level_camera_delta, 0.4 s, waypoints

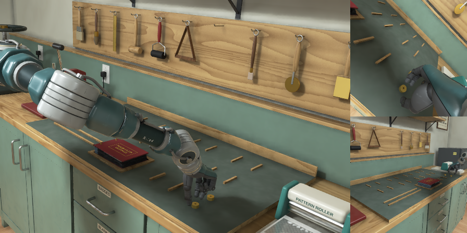R 92 558 965, 2 100 1, 58 -2 81, 35, tips 15 22 124, 24 72 126, 6 72 125, -10 40 66, -22 39 60. Base. Camera 612, 2 31 95, 100 -6 0

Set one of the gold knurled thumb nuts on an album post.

R504521508500500500501t500500500i500500499m500500500r500500500l500500500 B500500500
